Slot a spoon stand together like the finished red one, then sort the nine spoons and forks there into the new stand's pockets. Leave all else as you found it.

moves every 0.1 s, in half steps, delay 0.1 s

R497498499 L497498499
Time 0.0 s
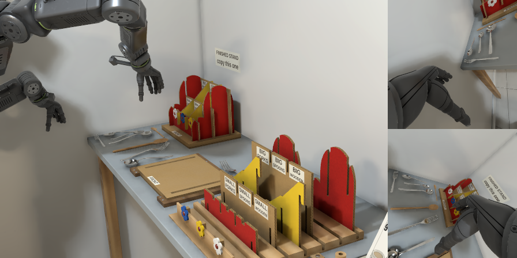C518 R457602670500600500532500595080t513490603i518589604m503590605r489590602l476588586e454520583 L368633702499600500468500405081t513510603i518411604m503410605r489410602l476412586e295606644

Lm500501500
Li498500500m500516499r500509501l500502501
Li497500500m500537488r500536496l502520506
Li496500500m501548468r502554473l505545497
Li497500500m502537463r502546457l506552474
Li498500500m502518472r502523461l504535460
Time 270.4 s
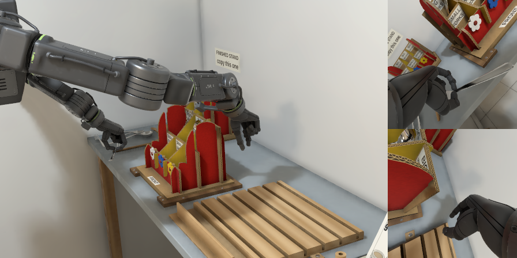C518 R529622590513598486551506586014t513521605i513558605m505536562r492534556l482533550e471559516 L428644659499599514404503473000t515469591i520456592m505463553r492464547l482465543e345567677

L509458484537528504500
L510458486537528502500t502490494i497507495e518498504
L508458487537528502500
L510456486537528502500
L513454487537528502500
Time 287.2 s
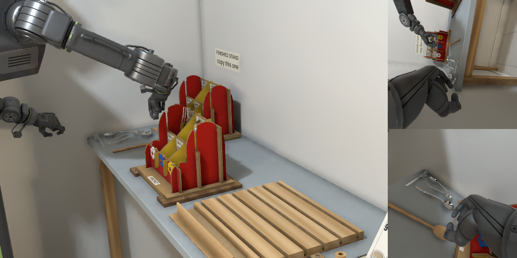C518 R455636703490599494463502593006t514526590i515553591m505537563r492534556l482533550e461570615 L366643703506579561401513492006t514474591i515447592m505464562r492466555l482467550e275586649

R482560498
hold
hold
hold
hold
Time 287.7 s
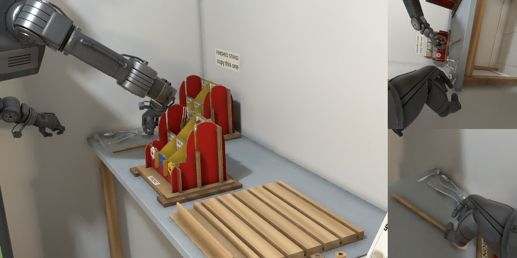C518 R450648702488599494456500590006t514526590i515553591m505537563r492534556l482533550e455577619 L366643703506579561401513492006t514474591i515447592m505464562r492466555l482467550e275586649

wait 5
R498498501
hold
hold
hold
R498512494
R499526492
R499536492
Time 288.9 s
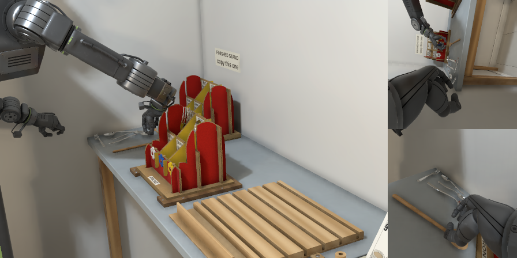C518 R450648703488599494456500590006t514526590i515553591m505537563r492534556l482533550e455577619 L366643703506579561401513492006t514474591i515447592m505464562r492466555l482467550e275586649

R500538494
R499536496
R499532498
R497520499
hold
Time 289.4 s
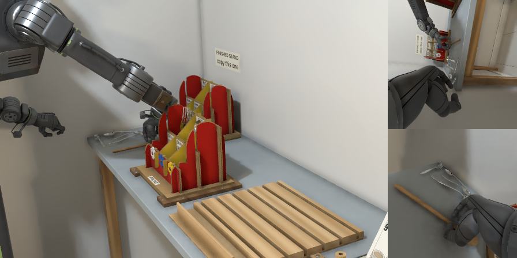C518 R450657701488599493456500590006t514526590i515553591m505537563r492534556l482533550e452580621 L366643703506579561401513492006t514474591i515447592m505464562r492466555l482467550e275586649

hold
R499500498t500503500i500498500
Rt500505500i500495500
Rt500505500
Ri501495500
Rt500502500i501495500
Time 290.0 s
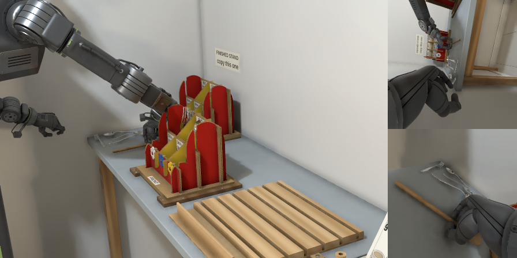C518 R450658701488599494456500590001t514530590i515549592m505536563r492534556l482533550e451581621 L366643703506579561401513492006t514474591i515447592m505464562r492466555l482467550e275586649

Rt500498499i500499499
Rt500502498i500497498m500500499r500500499
Rt501505496i501495496m500500497r500500497l500500498
Rt501507497l501500498
Rt501507497i501494497m500500497
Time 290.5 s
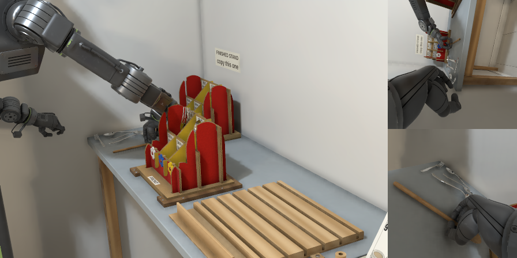C518 R450658701488599494456500590000t515530589i516546591m505537562r492534555l482533549e451581621 L366643703506579561401513492006t514474591i515447592m505464562r492466555l482467550e275586649

Rm500500497r500500498l501500498
Rr500500498
Rm500500497r500500498l500500498
Rr500500498l500500498
R500496500
R500482500t501507497m500500498r500500498l500500498
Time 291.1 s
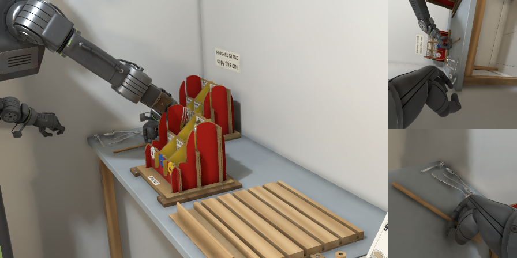C518 R450658701488599494456500590000t514531589i516546591m506537556r492534551l482533546e451581621 L366643703506579561401513492006t514474591i515447592m505464562r492466555l482467550e275586649

R500468500e520482489
R497460499e525478485
R497460499i501493497m500501498r500501498l500501499
R497472499
hold
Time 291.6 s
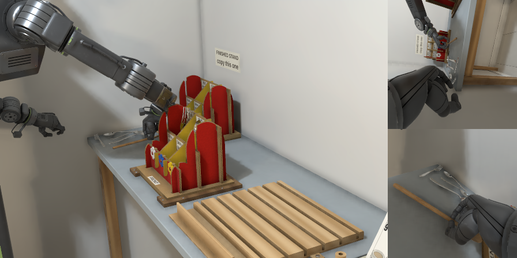C518 R450652702488599494456501590000t515531590i516547591m506537554r492534549l482533544e455578619 L366643703506579561401513492006t514474591i515447592m505464562r492466555l482467550e275586649

hold
hold
Rr499501499l500501499
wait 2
R497484492506496492500
R496466482513492483500
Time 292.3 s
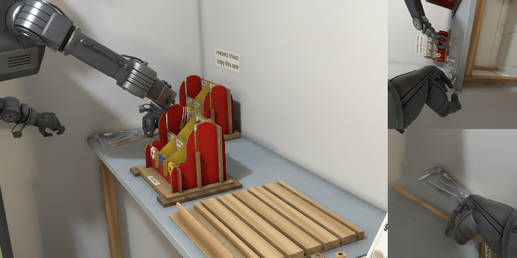C518 R450650702488599494456500590000t514531590i516546592m506538553r491535547l482535542e455577618 L366643703506579561401513492006t514474591i515447592m505464562r492466555l482467550e275586649

R493448473521488474500
R491440467526486470500
R490436465527484468500
R490436465526484466500
R490434465526484466500
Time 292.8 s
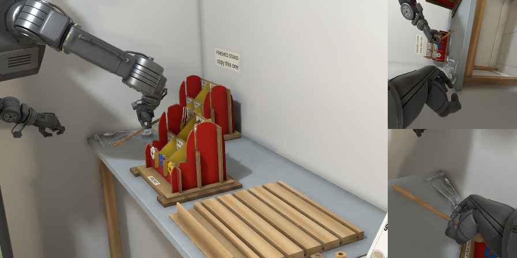C518 R450640697507599508448496585000t514531590i516546592m506538553r491535547l482535542e461572605 L366643703506579561401513492006t514474591i515447592m505464562r492466555l482467550e275586649

R490434465527484468500
R492432463527484468500
R492432458530484469500
R492428452530482469500
R493426448530482471500
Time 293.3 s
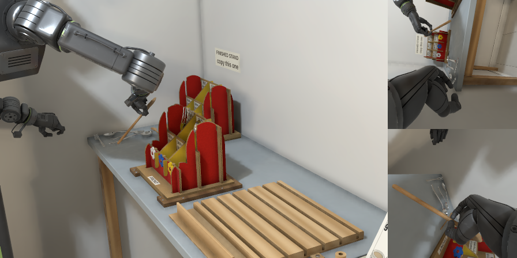C518 R449623688531589534436493576000t514531590i516546592m506538553r491535547l482535542e464566589 L366643703506579561401513492006t514474591i515447592m505464562r492466555l482467550e275586649

R494424445531482473500
R495424442533484472500
R495424442533484472500
R497424442533482472500
R503426434533482474500
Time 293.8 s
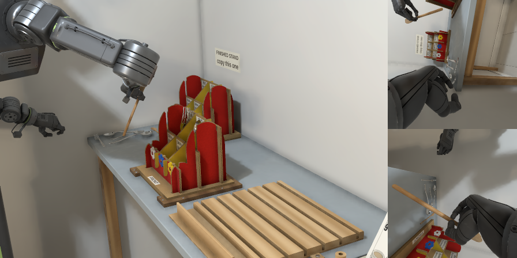C518 R449607678542571556426491566000t514531590i516546592m506538553r491535547l482535542e462557569 L366643703506579561401513492006t514474591i515447592m505464562r492466555l482467550e275586649

R512430422536482475500
R523440406535482478500
R531448392533482478500
R541456383530484482500
R548464380526490483500
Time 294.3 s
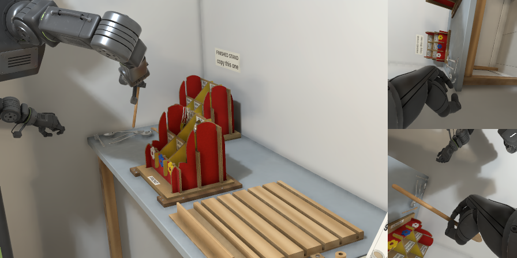C518 R453591658543543579415490551000t514531590i516546592m506538553r491535547l482535542e455538550 L366643703506579561401513492006t514474591i515447592m505464562r492466555l482467550e275586649

R557474382519500487500
R564484383512510492500
R569492384507518496500
R571496385504524499500
R571496385500526500500
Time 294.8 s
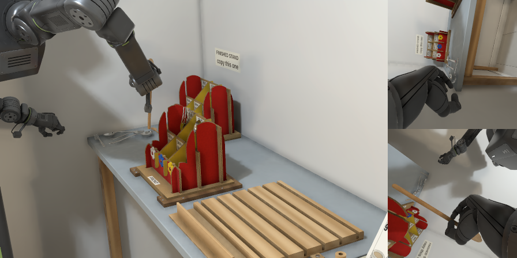C518 R466585632548530583415490552000t514531590i516546592m506538553r491535547l482535542e445517541 L366643703506579561401513492006t514474591i515447592m505464562r492466555l482467550e275586649

R571496385500526500500e478458497
R571496385499526498500
R569498390499526498500
R560498408499524498500
R546498430500518500500
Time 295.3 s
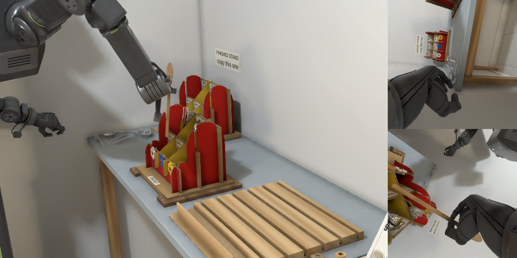C518 R481585607562530573426490567000t514531590i516546592m506538553r491535547l482535542e440509540 L366643703506579561401513492006t514474591i515447592m505464562r492466555l482467550e275586649

R530498456500512500500
hold
hold
hold
hold
hold
